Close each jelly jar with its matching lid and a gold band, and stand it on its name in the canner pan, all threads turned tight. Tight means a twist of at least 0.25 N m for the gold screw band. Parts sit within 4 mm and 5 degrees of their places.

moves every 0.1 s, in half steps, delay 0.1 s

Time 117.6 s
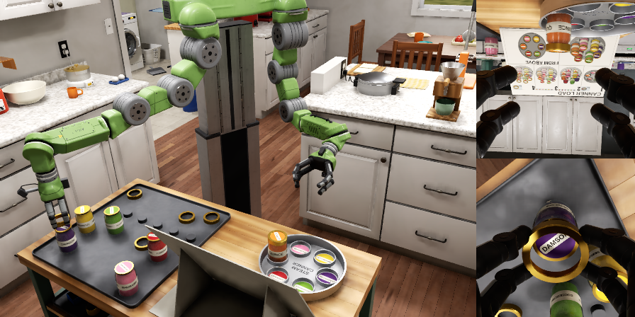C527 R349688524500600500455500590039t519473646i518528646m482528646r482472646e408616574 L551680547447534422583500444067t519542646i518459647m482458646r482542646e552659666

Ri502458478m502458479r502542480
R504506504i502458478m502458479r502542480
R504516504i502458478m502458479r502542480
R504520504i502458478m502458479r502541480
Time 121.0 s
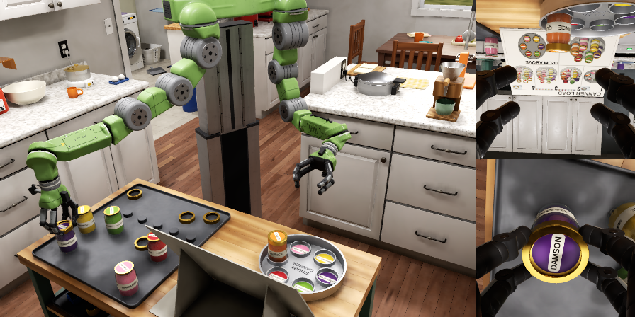C527 R350695525500600500550500587039t519473646i518527646m482528646r482472646e408621574 L551680547447534422583500444067t519542646i518459647m482458646r482542646e552659666

R506508504500614500500i503458479m503458479r503542480
R506508504500614498500i503458479m503458479r503542480
R506508504500614498500i503458479m503458479r503542480
R506508504500614500500i503458479m503458479r503542480
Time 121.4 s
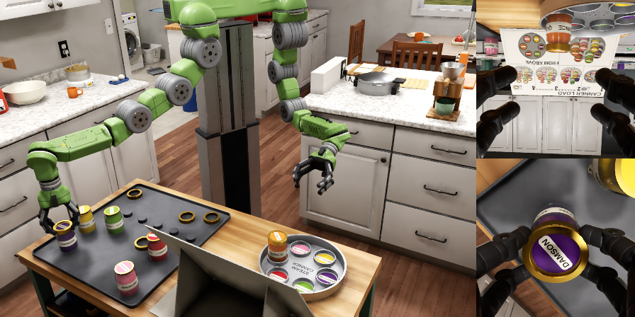C527 R350696525500600500597500525039t519473646i518527646m482528646r482472646e409623574 L551680547447534422583500444067t519542646i518459647m482458646r482542646e552659665

R506508504500614500500i503458479m503458479r503542480
R506508504500614498500i503458479m503458479r503542480
R506508502500614498500i503458479m503458479r503542480
R506508502500614500500i503458479m503458479r503542480
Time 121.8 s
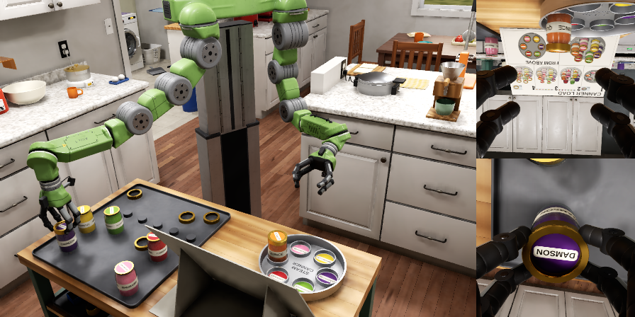C527 R350696525500600500590500456039t519473646i518527646m482528646r482472646e409625574 L551680547447534422583500444067t519542646i518459647m482458646r482542646e552659665

R504508502500614500500i503458479m503458479r503542480
R504508502500614500500i503458479m503458479r503542480
R504508500500612498500i503458479m503458479r503542480
R504508500500614500500i503458479m503458479r503542480
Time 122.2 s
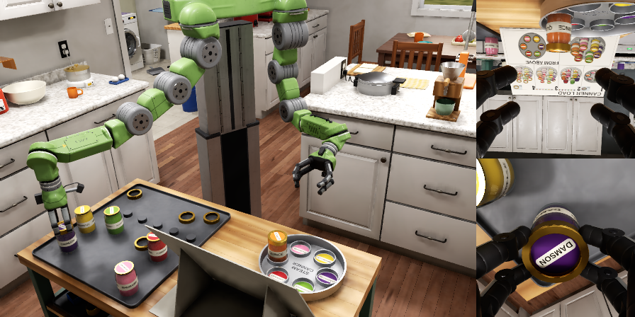C527 R350696525499600500531500405039t519473646i518527646m482528646r482472646e409625574 L551680547447534422583500444067t519542646i518459647m482458646r482542646e552659665

R502508502500614500500i503458479m503458479r503542480
R502508502500614500500i503458479m503458479r503542480
R502508502500614500500i503458479m503458479r503542480
R502508502500608500500i503458479m503458479r503542480
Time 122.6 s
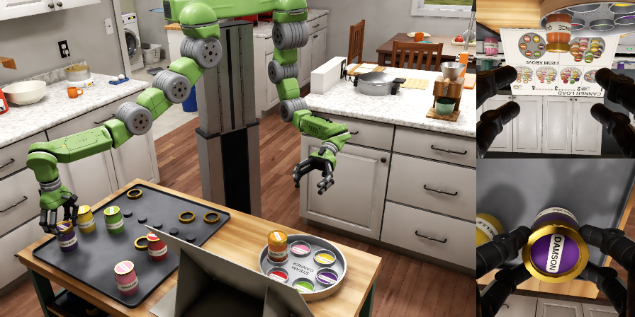C527 R350696524500600500445500416039t519473646i518527646m482528646r482472646e409625574 L551680547447534422583500444067t519542646i518459647m482458646r482542646e552659665

R502508502500574500500i503458479m503458479r503542480
R502508504i503458479m503458479r503542480
R502508504500506500500i503458479m503458479r503542480
Ri503458479m503458479r503542480
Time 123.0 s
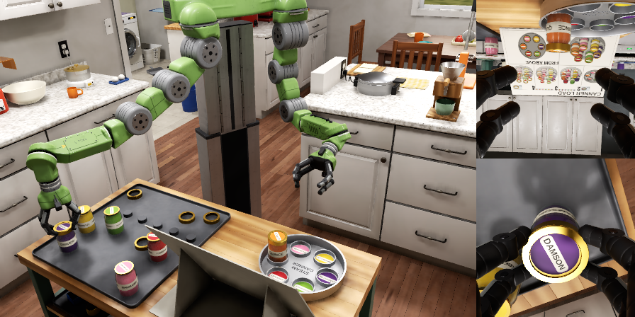C527 R350696524500600500416500446039t519473646i518527646m482528646r482472646e409625574 L551680547447534422583500444067t519542646i518459647m482458646r482542646e552659665

R502504504i503458479m503458479r503542480
R502482504500498500500i503458479m503458479r503542480
R504452502500496500500i503458479m503458479r503542480
R510410498500486500500i503458479m503458479r503542480
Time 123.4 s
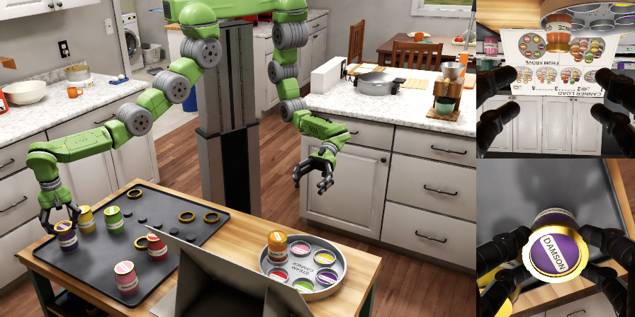C527 R350693524500600500416500446039t519473646i518527646m482528646r482472646e409626574 L550680546447534422583500444067t519542646i518459647m482458646r482542646e552660665

R524384497500476500500i503458479m503458479r503542480
R548380492500472500500i503458479m503458479r503542480
R571392485500472500500i503458479m503458479r503542480
R593420476500470498500i503458479m503458479r503542480
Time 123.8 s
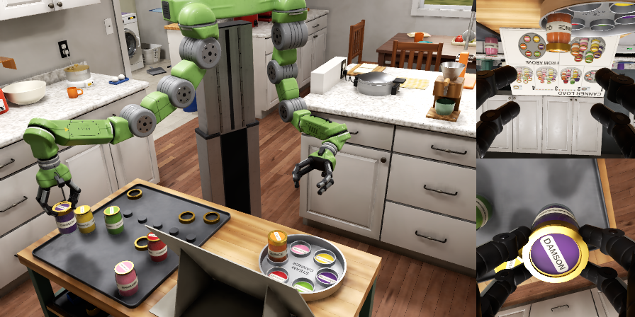C527 R359671522499600500427499432039t519473646i518527646m482528646r482472646e414627574 L551680547447534422583500444067t519542646i518459647m482458646r482542646e552659666

R608446469500470498500i503458479m503458479r503542480e554494490 Le500502500
R618472467502470498500i503458479m503458479r503542480
R622486468502470498500i503458479m503458479r503542480
R624496468502470498500i503458479m503458479r503542480
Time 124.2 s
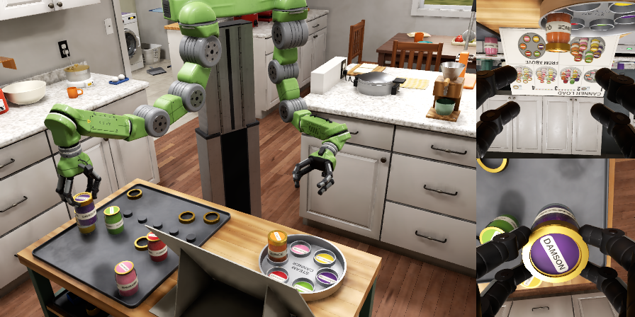C527 R382665515499600500442500418039t519473646i518527646m482528646r482472646e427628573 L551680546447534422583500444067t519542646i518459647m482458646r482542646e552660666

R624494468500472498500i503458479m503458479r503542480
R624494468500472498500i503458479m503458479r503542480
R624494468500470498500i503458479m503458479r503542480
R624496468500470500500i503458479m503458479r503542480
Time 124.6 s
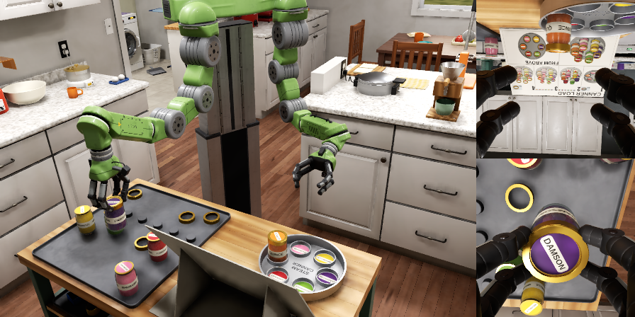C527 R403665509500600500457500410039t519473646i518527646m482528646r482472646e436629572 L551680546447534422583500444067t519542646i518459647m482458646r482542646e552660666

R622496470500470500500i503458479m503458479r503542480
R622496470500470498500i503458479m503458479r503542480
R622496470500472498500i503458479m503458479r503542480
R622494468500472498500i503458479m503458479r503542480
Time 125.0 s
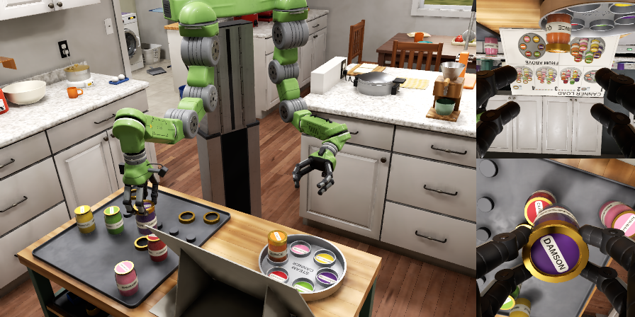C527 R431665500499600500479500402039t519473646i518527646m482528646r482472646e450630570 L551680546447534422583500444067t519542646i518459647m482458646r482542646e552660666

R622494468500472498500i503458479m503458479r503542480
R622494468500472498500i503458479m503458479r503542480
R622498470498470500500i503458479m503458479r503542480
R620496469498470500500i503458479m503458479r503542480
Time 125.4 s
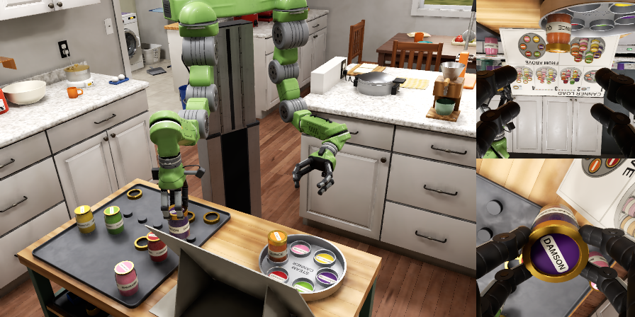C527 R456665493500600501500501400039t519473646i518527646m482528646r482472646e461629565 L551680546447534422583500444067t519542646i518459647m482458646r482542646e552660666

R620494469498472498500i503458479m503458479r503542480
R622494470498472498500i503458479m503458479r503542480
R619496471498472500500i503458479m503458479r503542480
R601496477498476500500i503458479m503458479r503542480
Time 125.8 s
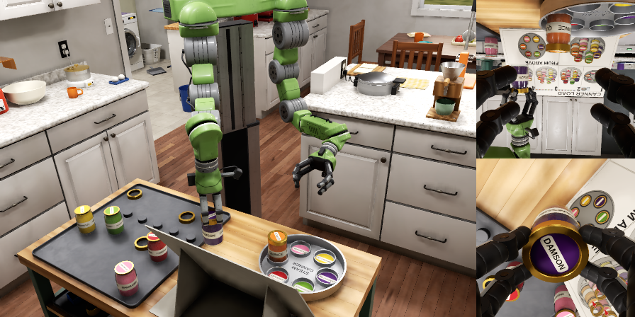C527 R478665487500600501517501402039t519473646i518527646m482528646r482472646e469628560 L551680546447534422583500444067t519542646i518459647m482458646r482542646e552660666

R579494482498482498500i503458479m503458479r503542480
R545494490498490498500i503458479m503458479r503542480
R516494499i503458479m503458479r503542480
Ri503458479m503458479r503542480
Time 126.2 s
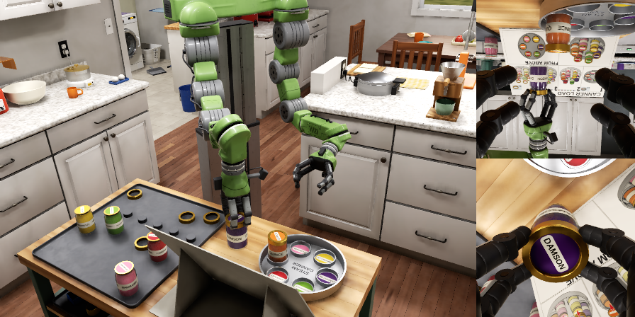C527 R492665483500600500528500404039t519473646i518527646m482528646r482472646e477625555 L551680546447534422583500444067t519542646i518459647m482458646r482542646e552660666

Ri503458479m503458479r503542480
Ri503458479m503458479r503542480
Ri503458479m503458479r503542480e500456506
Ri503458479m503458479r503542480
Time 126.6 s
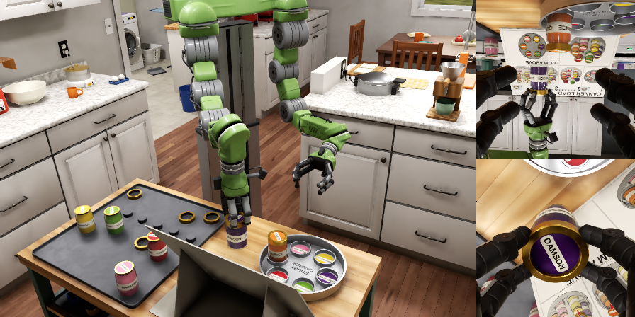C527 R491665483500600500528500404039t519473646i518527646m482528646r482472646e477626555 L551680546447534422583500444067t519542646i518459647m482458646r482542646e552660666

R500498504i503458479m503458479r503542480
Ri503458479m503458479r503542480e500458506
R498496504i503458479m503458479r503542480
Ri503458479m503458479r503542480
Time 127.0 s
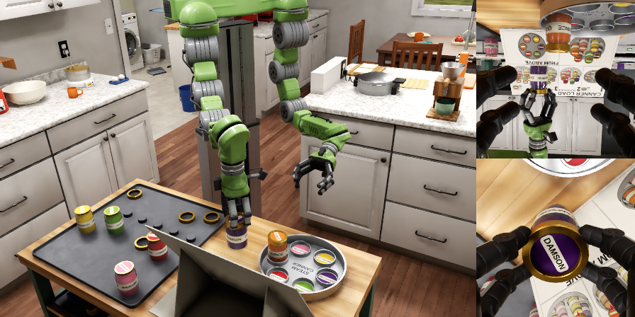C527 R491665483500600500528500404039t519473646i518527646m482528646r482472646e477626555 L551680546447534422583500444067t519542646i518459647m482458646r482542646e552660666

Ri503458479m503458479r503542480
Ri503458479m503458479r503542480
Ri503458479m503458479r503542480 B501500502
Ri503458479m503458479r503542480 B506500513
Ri503458479m503458479r503542480 B514500531
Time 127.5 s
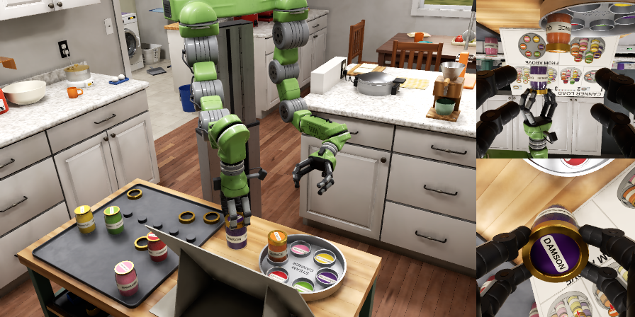C527 R491665483500600500528500404039t519473646i518527646m482528646r482472646e477626555 L551680546447534422583500444067t519542646i518459647m482458646r482542646e552660666

Ri503458479m503458479r503542480 B523501549
Ri503458479m503458479r503542480 B528501560
Ri503458479m503458479r503542480 B530501564
Ri503458479m503458479r503542480 B528501560
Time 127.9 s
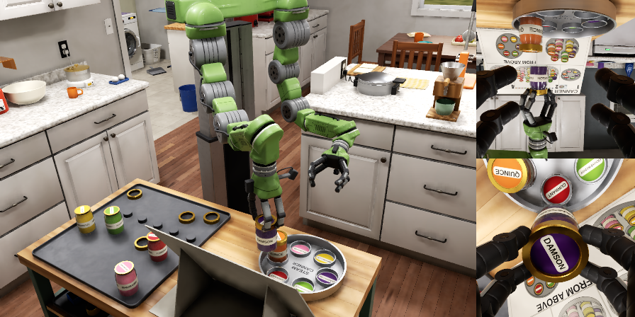C527 R522665476500600500542500409039t519473646i518527646m482528646r482472646e502626544 L572680548459534416590500456067t519542646i518459647m482458646r482542646e557660666

Ri503458479m503458479r503542480 B524501550
Ri503458479m503458479r503542480 B515500532
Ri503458479m503458479r503542480 B506500514
Ri503458479m503458479r503542480
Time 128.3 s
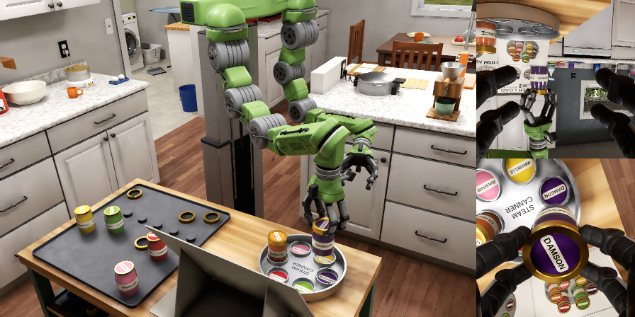C527 R551666473500600500552500415039t519473646i518527646m482528646r482472646e517626540 L591680550469534411594501467067t519542646i518459647m482458646r482542646e560660667

Ri503458479m503458479r503542480
Ri503458479m503458479r503542480
Ri503458479m503458479r503542480
Ri503458479m503458479r503542480
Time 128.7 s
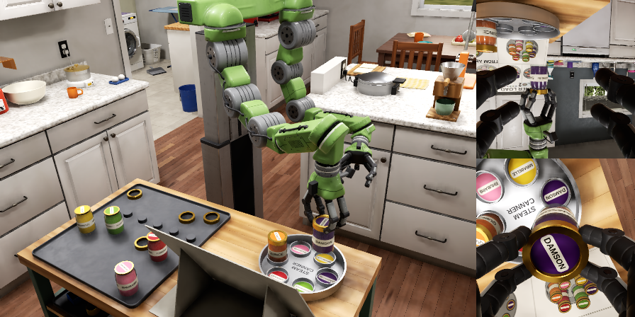C527 R549665474500600500552500415039t519473646i518527646m482528646r482472646e518626540 L590680552469534411595500467067t519542646i518459647m482458646r482542646e560660666

Ri503458479m503458479r503542480
Ri503458479m503458479r503542480
Ri503458479m503458479r503542480
Ri503458479m503458479r503542480
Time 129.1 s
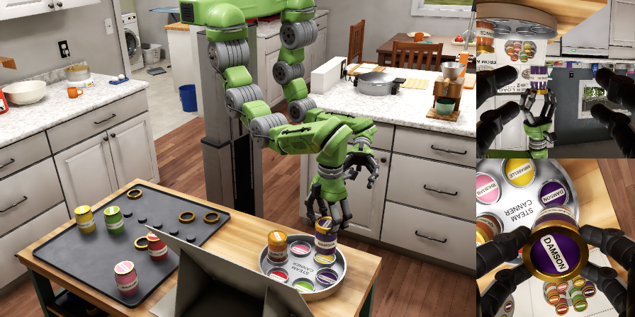C527 R551665473500600500553500415039t519473646i518527646m482528646r482472646e518626540 L591680551469534411595500467067t519542646i518459647m482458646r482542646e560660666

Ri503458479m503458479r503542480
Ri503458479m503458479r503542480
Ri503458479m503458479r503542480
Ri503458479m503458479r503542480
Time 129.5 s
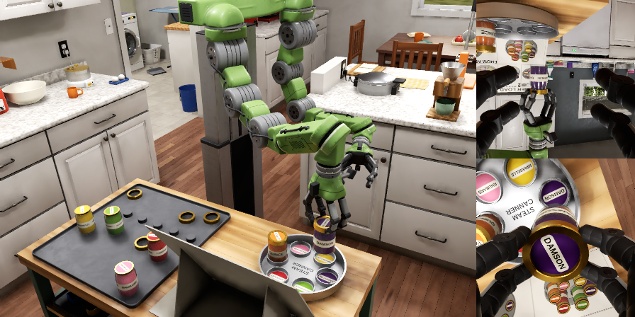C527 R550665474500600500552500415039t519473646i518527646m482528646r482472646e518626540 L591680551469534411595500467067t519542646i518459647m482458646r482542646e560660666

Ri503458479m503458479r503542480
Ri503458479m503458479r503542480
R498494506500498500500i503458479m503458479r503542480
R498494508500478500500i503458479m503458479r503542480 L492498496
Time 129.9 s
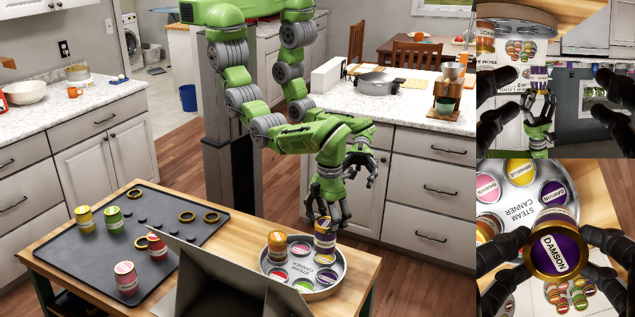C527 R550665474500600500553500415039t519473646i518527646m482528646r482472646e518626540 L591680551469534411595500467067t519542646i518459647m482458646r482542646e560660667

R500494510500450500500i503458479m503458479r503542480 L485498483500502500500
R499496514500418500500i503458479m503458479r503542480 L475498469500504500500
R499496516500396500500i503458479m503458479r503542480 L468498458500504500500
R497496518500384500500i503458479m503458479r503542480 L462498450500504500500
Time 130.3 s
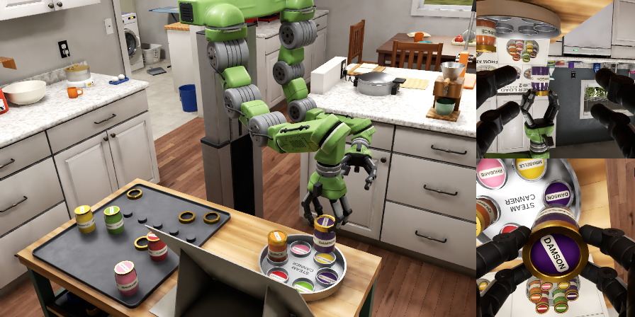C527 R550665475500600500583500444039t519473646i518527646m482528646r482472646e517625542 L587680546468534412594500466067t519542646i518459647m482458646r482542646e562660664

R497494518500378500500i503458479m503458479r503542480 L458498446500506498500
R497494520500378500500i503458479m503458479r503542480 L455498444500506498500
R497496518500378500500i503458479m503458479r503542480 L455498442500506500500
R499496518500378500500i503458479m503458479r503542480 L455498442500506500500
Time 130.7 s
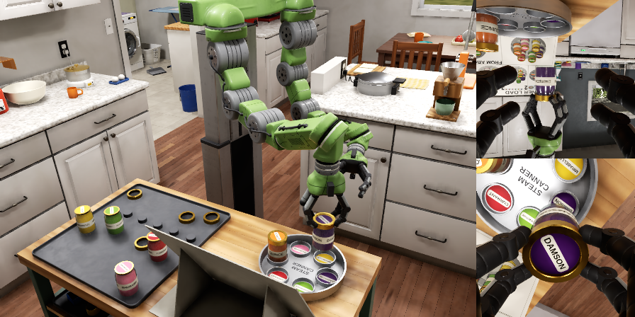C527 R550665478500600500597500525039t519473646i518527646m482528646r482472646e516623545 L578680534464534413593500462067t519542646i518459647m482458646r482542646e564659656

R499496518500378500500i503458479m503458479r503542480 L457498442500506500500
R499494518500380500500i503458479m503458479r503542480 L457498444500504500500
R497496518500380500500i503458479m503458479r503542480 L457498444500504500500
R497496520500378500500i503458479m503458479r503542480 L457496442500504500500
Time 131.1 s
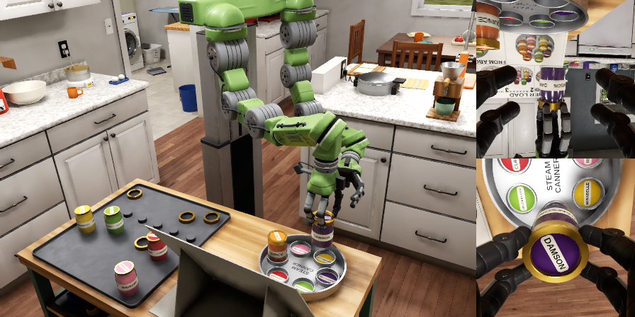C527 R550665481500600500553500585039t519473646i518527646m482528646r482472646e515621548 L570680523461534414591500459067t519542646i518459647m482458646r482542646e565657649

R497496520500378500500i503458479m503458479r503542480e495476516 L459498442500504500500e504488466
R497496518500380500500i503458479m503458479r503542480e495476516 L459498442500504500500e503480442
R497496518500380500500i503458479m503458479r503542480e495478514 L459498442500504500500e501474438
R497496518498378500500i503458479m503458479r503542480e495482514 L461496438
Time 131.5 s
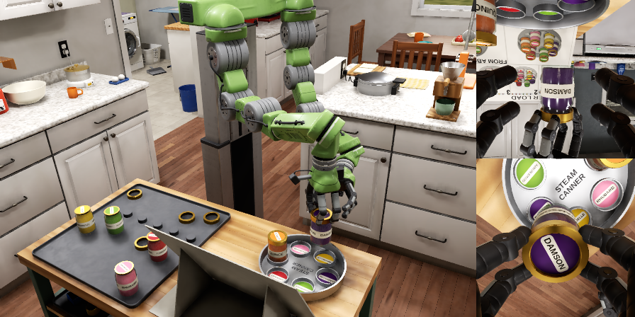C527 R549665484500600501471499596039t519473646i518527646m482528646r482472646e514617551 L561680511459534416590500456067t519542646i518459647m482458646r482542646e566654638

R497498518500378500500i503458479m503458479r503542480e495484514 L463500440500502498500
R497498518500380500500i503458479m503458479r503542480e498490510 L467496442
R499500518500382500500i503458479m503458479r503542480 L470498447
R499502514500394500500i503458479m503458479r503542480 L476498455
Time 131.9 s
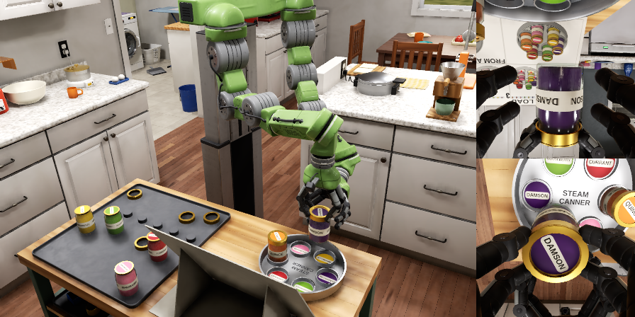C527 R549666487500600500405500531039t519473646i518527646m482528646r482472646e512614555 L553680496457534417589500454067t519542646i518459647m482458646r482542646e565647623

R500502510500416500500i503458479m503458479r503542480 L481496467
R500502508500450500500i503458479m503458479r503542480e502512498 L489498483e499484478
R500498506500480500500i503458479m503458479r503542480 Le501484486
R500496506500496500500i503458479m503458479r503542480
